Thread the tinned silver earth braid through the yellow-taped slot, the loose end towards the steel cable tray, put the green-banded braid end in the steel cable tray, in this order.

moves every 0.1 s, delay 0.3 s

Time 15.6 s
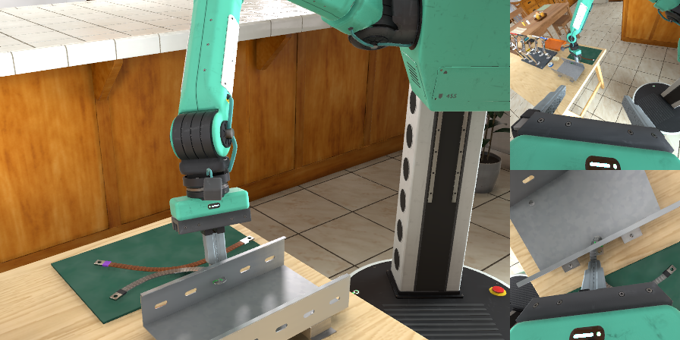C523 R487627446509597476407500463000e495511528 L626535456422559520546533582110e724560493

R501495494506493503500e505511488
R501496496503494502500e501510493
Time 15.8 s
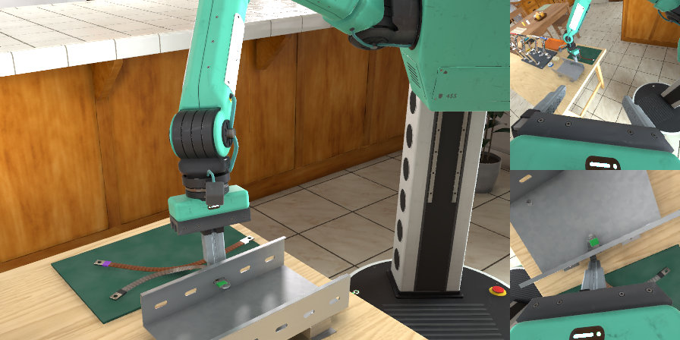C523 R487625445507598484408500460000e498511524 L626535456422559520546533582110e724560493

R501497498501496501500
R501497498500498501500
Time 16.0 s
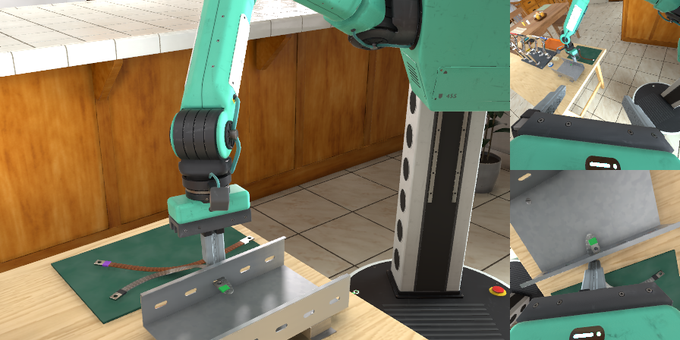C523 R487624443505599491411500455000e501512521 L626535456422559520546533582110e724560493

hold
hold
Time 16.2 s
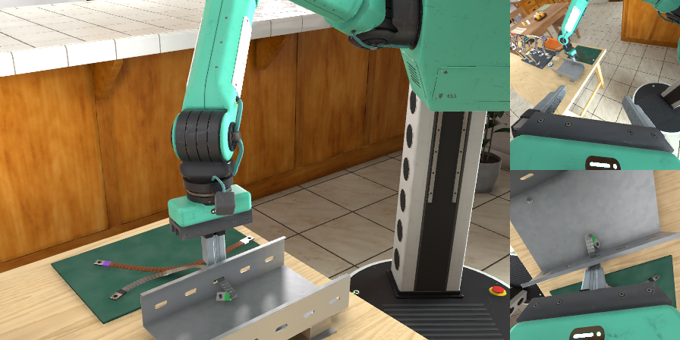C523 R487624442504600493412500452000e501514520 L626535456422559520546533582110e724560493

hold
hold
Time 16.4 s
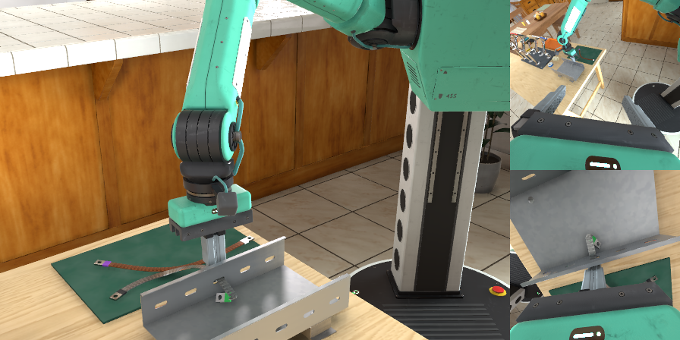C523 R487623441504600494414500450000e501514519 L626535456422559520546533582110e724560493

hold
hold
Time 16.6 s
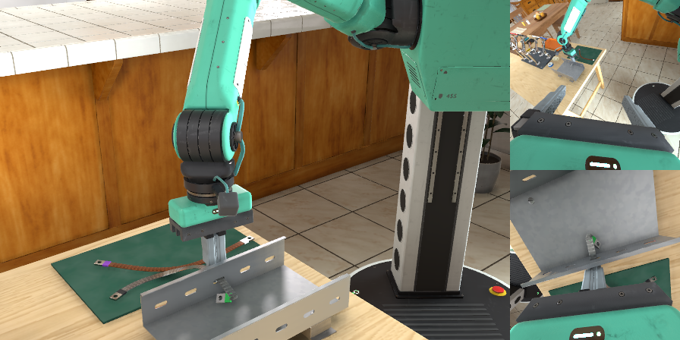C523 R487623441503600494414500450000e501514519 L626535456422559520546533582110e724560493

R501498501500499500510
hold
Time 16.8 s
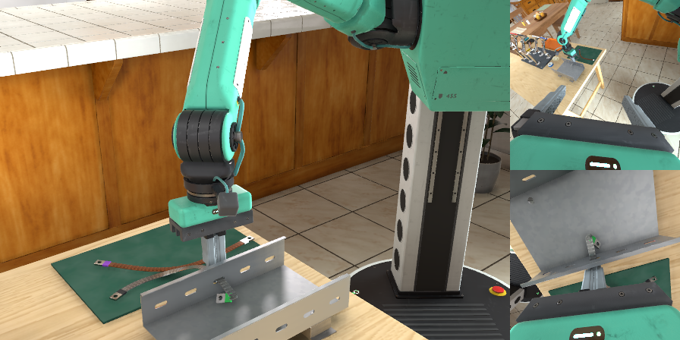C523 R487623441503600494414500450000e501514519 L626535456422559520546533582110e724560493

R501499501500500500500
hold
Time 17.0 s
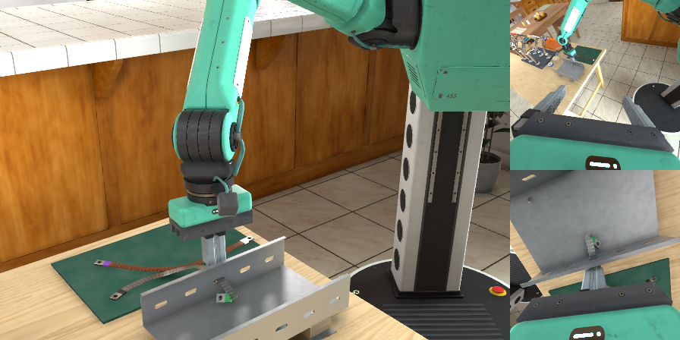C523 R487623441503600494414500450000e501514519 L626535456422559520546533582110e724560493

R500492502500498500508
R498480503500494500500
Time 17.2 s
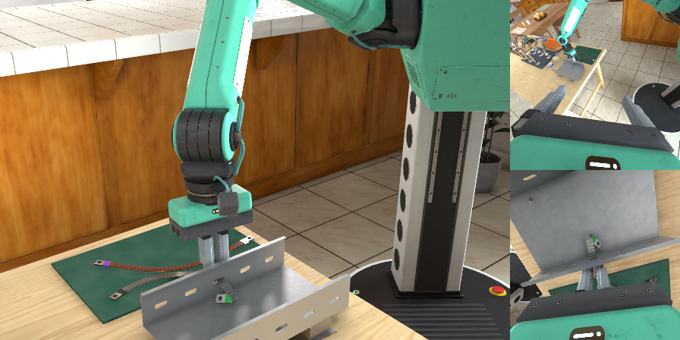C523 R487623441504600494414500449010e501514519 L626535456422559520546533582110e724560493

R498472502500491500508
R501469498500492500500
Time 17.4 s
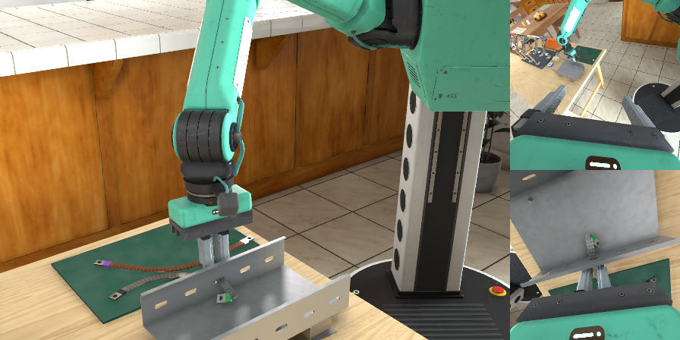C523 R487623441504600494414500449010e501514519 L626535456422559520546533582110e724560493

R507476490500494500504
R515488479500496500500e506511487
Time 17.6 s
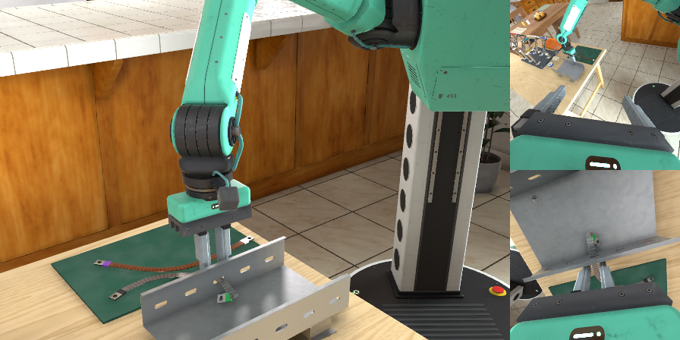C523 R486620441504600494416500446018e501513521 L626535456422559520546533582110e724560493

R516502476500498500500e505521482
R511515482
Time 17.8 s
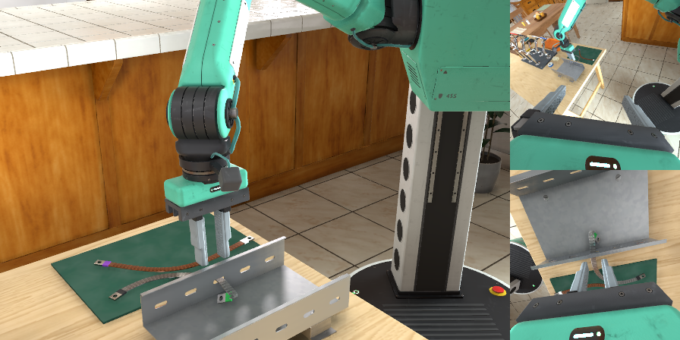C523 R486614441504600494420500440026e500510522 L626535456422559520546533582110e724560493

R507520491
R504519497
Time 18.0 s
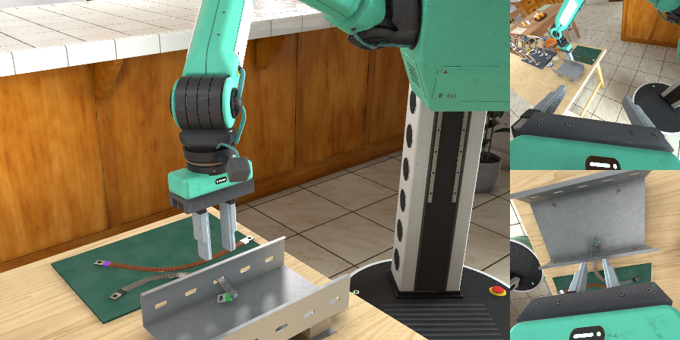C523 R489611437505600495422500438030e502511520 L626535456422559520546533582110e724560493

R502513500
hold
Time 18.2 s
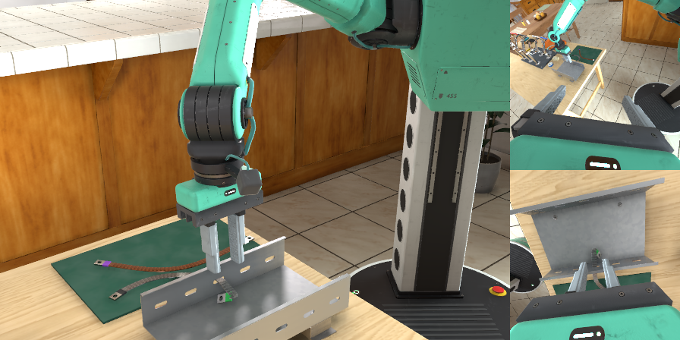C523 R491614432505600495422500437030e503515517 L626535455422559520546533582110e724560493

hold
hold
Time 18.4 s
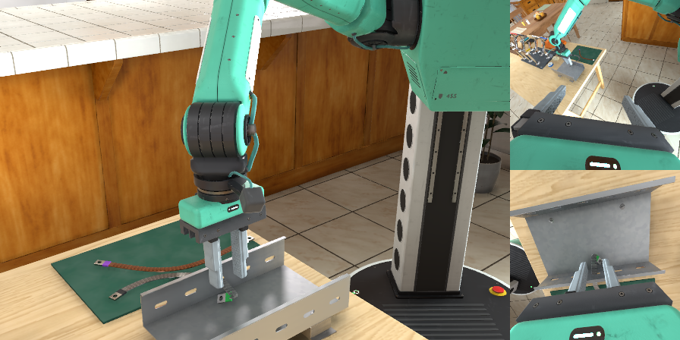C523 R492618431505600495422500437030e504518515 L626535456422559520546533582110e724560493

R502505500500500500497
R503511498
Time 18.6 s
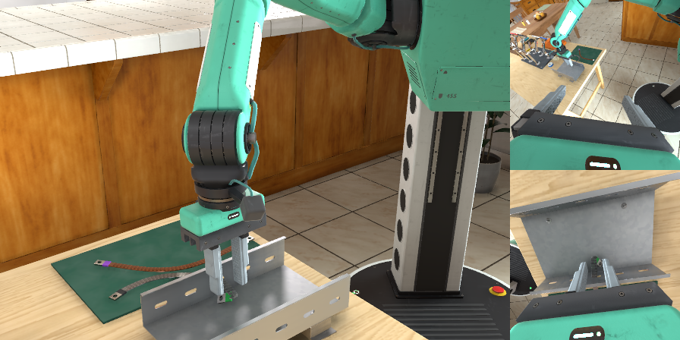C523 R492620431505600495422500437030e504519514 L626535456422559520546533582110e724560493

R503512497
R502508498
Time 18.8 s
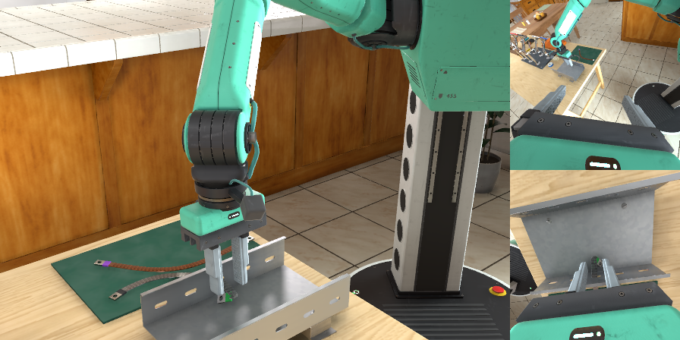C523 R492620431505600495422500437030e504519514 L626535456422559520546533582110e724560493

hold
hold
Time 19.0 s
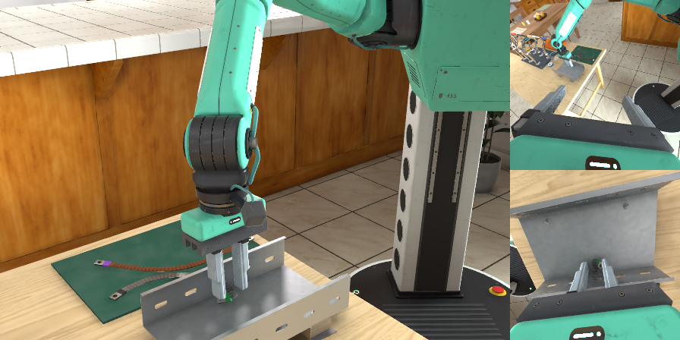C523 R493623431505600495422501437027e504521513 L626535456422559520546533582110e724560493

R501498501500500500473
hold
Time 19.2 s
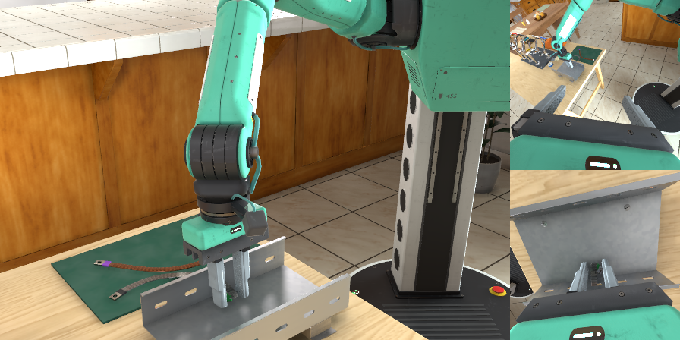C523 R493625430505600495422501437027e505522512 L626535456422559520546533582110e724560493

hold
hold
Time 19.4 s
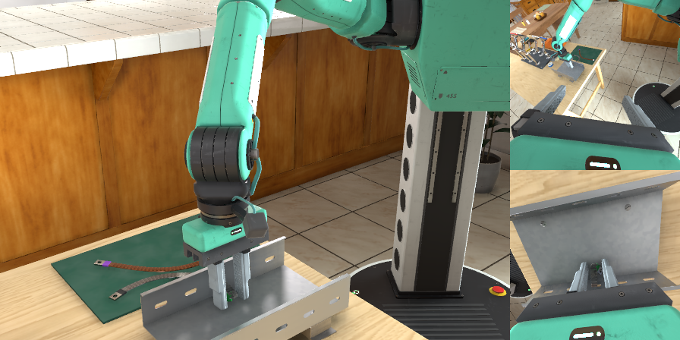C523 R493625430505600495422500437027e505522512 L626535456422559520546533582110e724560493

hold
hold
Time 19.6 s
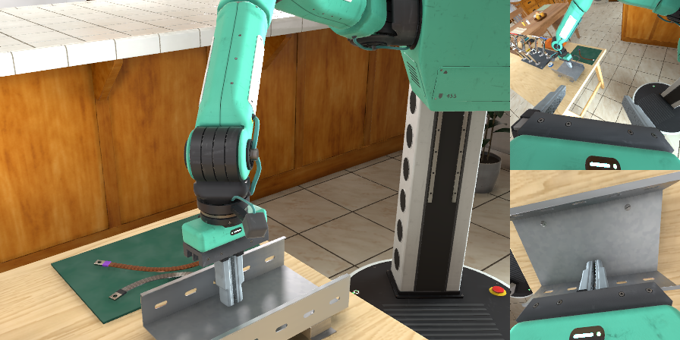C523 R493625430505600495422501437003e505523512 L626535456422559520546533582110e724560493

R504497498497500501500
R507495494494500501500
R511493490489500502500
